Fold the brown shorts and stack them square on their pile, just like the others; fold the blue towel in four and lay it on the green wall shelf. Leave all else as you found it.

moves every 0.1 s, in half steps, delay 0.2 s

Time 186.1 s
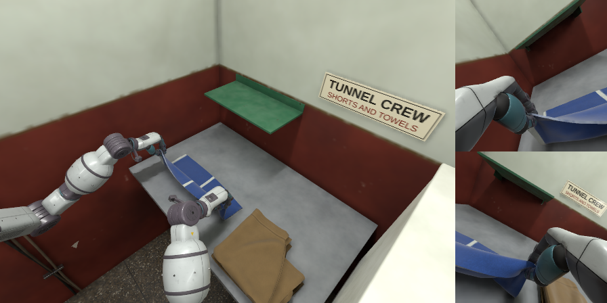C542 R494707393523592531571462560000t521545654i528567655m505564655e472716256 L416698466520593532450538422000t520452653i531437655m505437656e305715381

R483524483498502501500 L482526481
R484522484 L483526483
R485522486 L483524483
R488520486 L484522484
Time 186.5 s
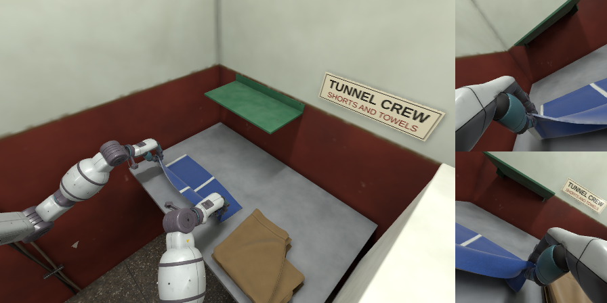C542 R491711390523592530571463559000t521545654i528567655m505564655e469719251 L413703462520593532450538422000t520452653i531437655m505437656e299718376

R490514490e499504484 L486518488
R493510493e500502490
Re500500497 L499504498
hold
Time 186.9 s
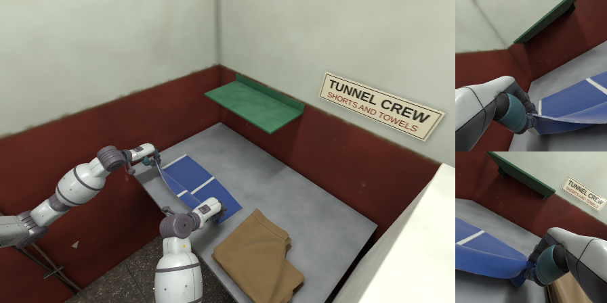C542 R488716387523593530571463559000t521545654i528567655m505564655e468721248 L409708459520593532450538422000t520452653i531437655m505437656e295720371

hold
hold
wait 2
R502498503498500501500 L506498505497500502500
R505498507496500505500 L511496512495500503500
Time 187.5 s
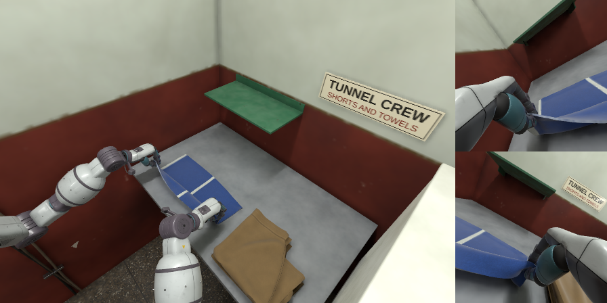C542 R488716387523593530572463559000t521545654i528567655m505564655e468721248 L409708459520593532450538422000t520452653i531437655m505437656e295720371

R507498507495502506500 L515494518493502505500
R507500507493502507500 L517496520492502506500
R507498510493500507500 L518494522492502506500
R507498510494500509500 L519494521490504507500
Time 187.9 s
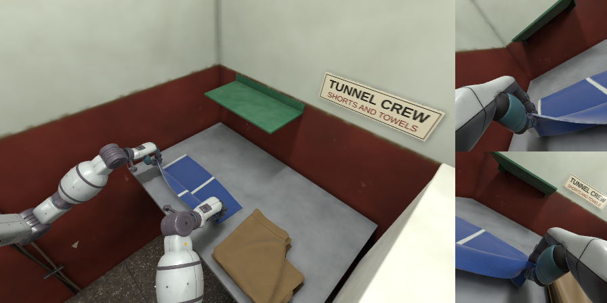C542 R488716388521594528573466560000t521545654i528567655m505564655e468720250 L411708461518594529448534421000t520452653i531437655m505437656e298718374

R507498510492500510500 L522494521490504507500
R510498510491500509500 L523494523491504509500
R511498512491502509500 L523496526491504509500
R510500510491502511500 L523498526489504508500
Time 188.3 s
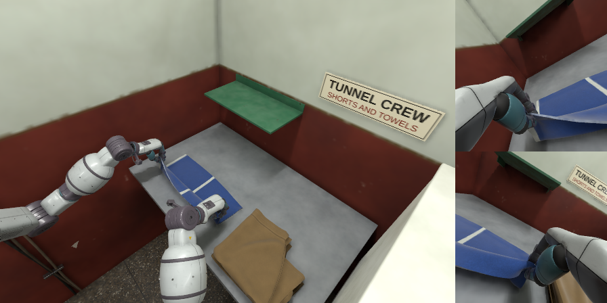C542 R489716389515596523575474561000t521545654i528567655m505564655e469719255 L415707465514596522445526421000t520452653i531437655m505437656e304714382

R508500511491500511500 L523498526489502508500
R509500513491500511500 L524500527489504508500
R509502513491500511500 L524502527490504510500
R511502512489502512500 L524504527488504511500
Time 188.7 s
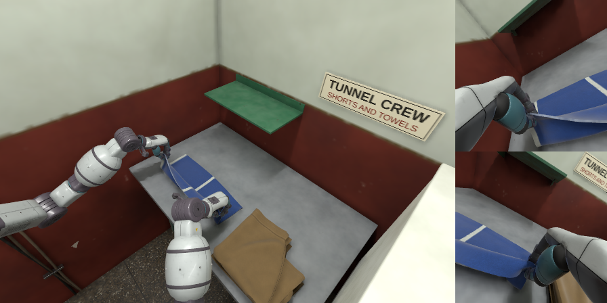C542 R491716391508598517577483562000t521545654i528567655m505564654e470716261 L419707470509599515442517420000t520452653i531437655m505437656e312710389

R511502512489502512500 L523506526487504509500
R508504511489500512500e510482528 L523506526489504508500
R508504511491500511500 L523508526489504508500
R510504510490500510500 L524510524490504510500
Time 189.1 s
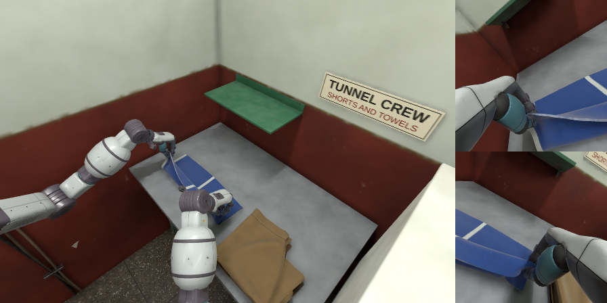C542 R493716394499600509578495562000t521545654i528567655m505564654e471714267 L424708475502600505438505421000t520452653i531437655m505437656e321704395

R510506510489500512500 L522514524488504511500
R510506510489502512500 L522514524487504509500
R508508511491502511500 L522516524489504508500
R508506511490500510500 L521518522490504510500
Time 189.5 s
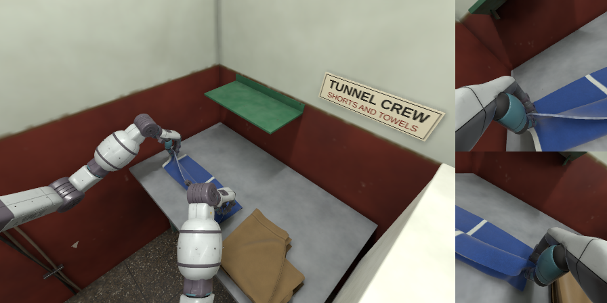C542 R494717395493600503578504562000t521545654i528567655m505564654e473710273 L428710479496600498436496423000t520452653i531437655m505438656e330698400

R509508509490500510500 L518516522491504509500
R507506510492500510500 L518516519490504507500
R506510508492502510500 L515520518490504507500
R506508508492502510500 L515520518491502509500
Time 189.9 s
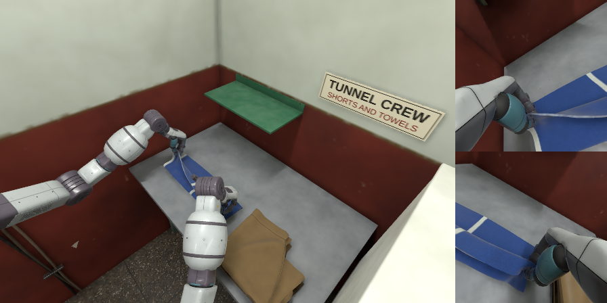C542 R496719398483598494578517561000t521545654i528567655m505564655e473707279 L433714485488599489435483426000t520452653i531437655m505438656e339692403

R506508508491500509500 L514520517491502509500
R506508508493500507500 L515520514493504507500
R505508507493500507500e510484515 L512520514492504506500
R503508505493500507500e517480510 L509518513493502505500
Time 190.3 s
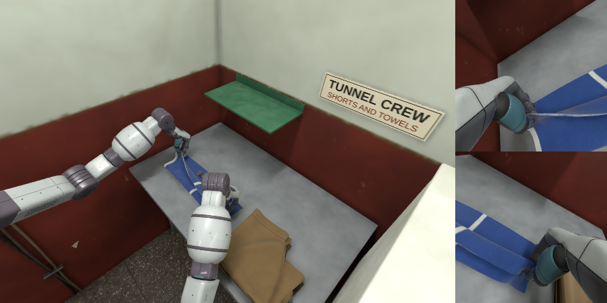C542 R496721399476596489576526559000t521545654i528567655m505564655e473705283 L436718488482597481434474429000t520452653i531437655m505438655e347686406

R506504505495500506500e519478506 L510514510495502506500
R503506505496502505500e516482506 L507514507496502505500
R502504503498502504500 L505508504
hold
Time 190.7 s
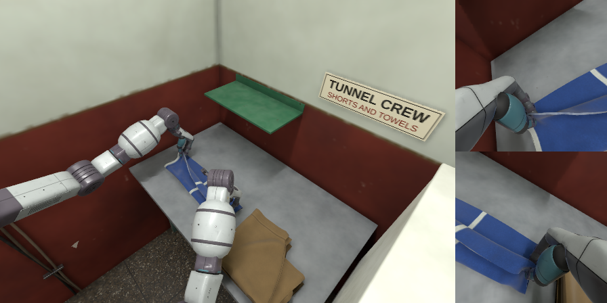C542 R497722400471594484575532558000t521545654i528567655m505564655e476701286 L438722490477594476434467432000t520452653i531437655m505438655e354681407

hold
R499498498 L498498501
hold
hold
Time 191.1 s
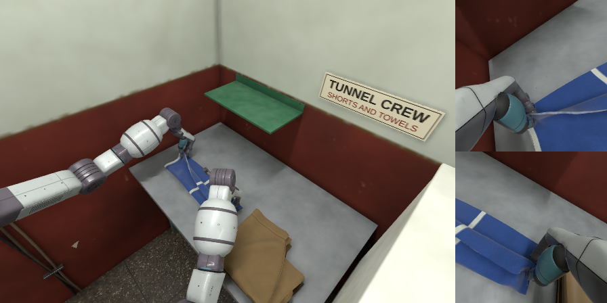C542 R497723401470594483575534557000t521545654i528567655m505564655e477700286 L439723491476594476434466433000t520452653i531437655m505438655e356680407

hold
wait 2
R504500502
R505502504t503521492i501488494m501498497
R506500505t502502497i502508500m501511499
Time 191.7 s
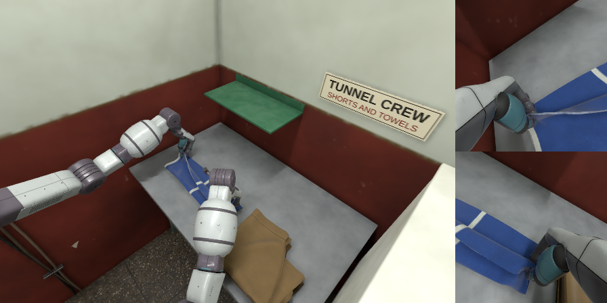C542 R497723400470594483575534557000t521545654i528567655m505564655e477700286 L438723491476594476434466433000t520452653i531437655m505438655e356680407

R506500505t501486500i501511499m501518501
R506500505t500482500i500518500m500514500
R506500505t500482500i500517499m500515500
R506500505t500493500i500510500m500508500
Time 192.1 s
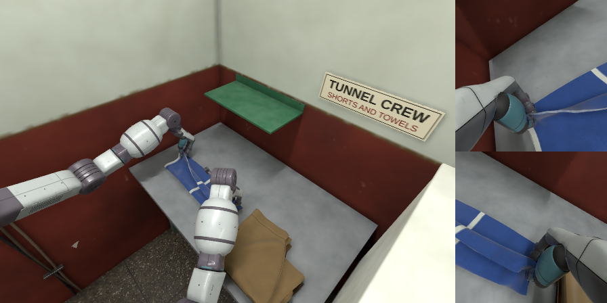C542 R499723401470594483575534557008t522544652i530573655m506574654e477699287 L438723491476594476434466433000t520452653i531437655m505438655e356680407

R506498505i500503500m500505500
R505500507i500499500
R505500507i500499500
R506500505
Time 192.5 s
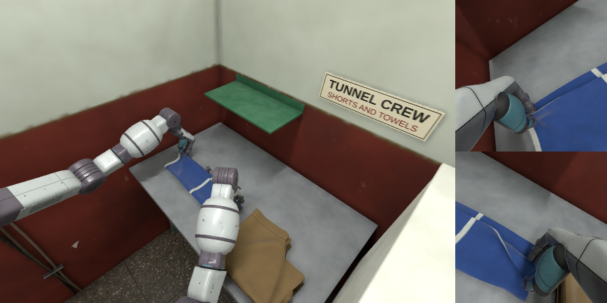C542 R500723402470594483575534557039t522528653i530588654m506587654e477698288 L438723491476594476434466433000t520452653i531437655m505438655e356680407

R508500504
R510500508
R512500511502500499500
R515498514
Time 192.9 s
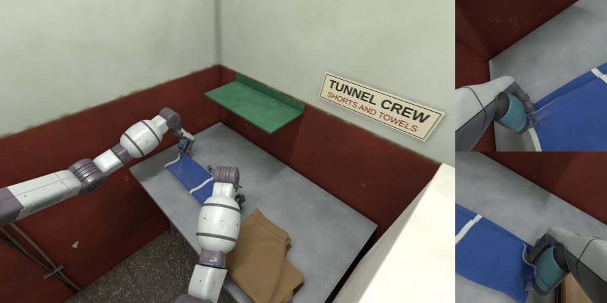C542 R501723403470594483575534557038t522529653i530587654m506587654e477697289 L438723491476594476434466433000t520452653i531437655m505438655e356680407

R515500514500500497500
R516500516502500496500
R518500515
R516500513e511484505
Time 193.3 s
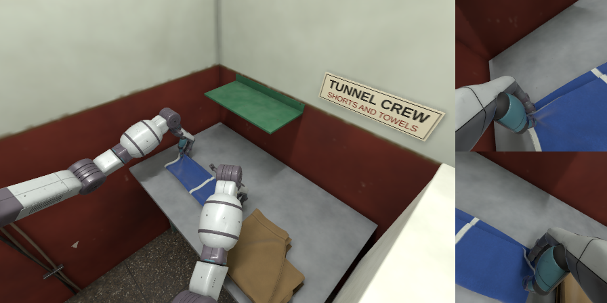C542 R504723406470594484575534557038t522529653i530587654m506587654e478696291 L438723491476594476434466433000t520452653i531437655m505438655e356680407

R516498513503500498500e516480501
R516500513e517480500
R516498513503500498500e517482503
R515500514e511486505
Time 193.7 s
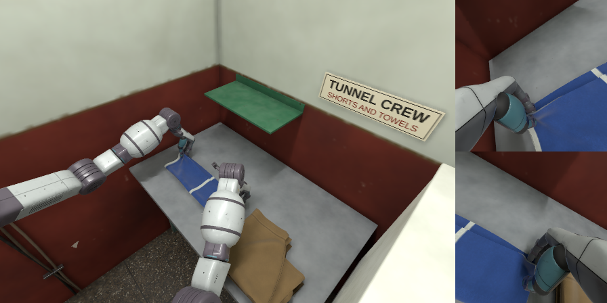C542 R508723409472595485575532557038t522529653i530587654m506587654e479692293 L438723491476594476434466433000t520452653i531437655m505438655e356680407

R515500514502500499500
R515498514502500496500
R515500514
R515500514
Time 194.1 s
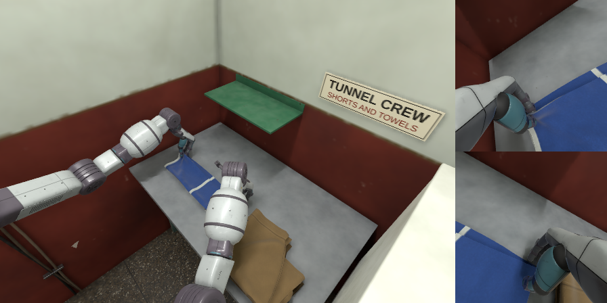C542 R511722412473595486576530558038t522529653i530587654m506587654e482689294 L438723491476594476434466433000t520452653i531437655m505438655e356680407

R516500513502500499500
R516500513503500498500
R516498513
R515498514502500496500
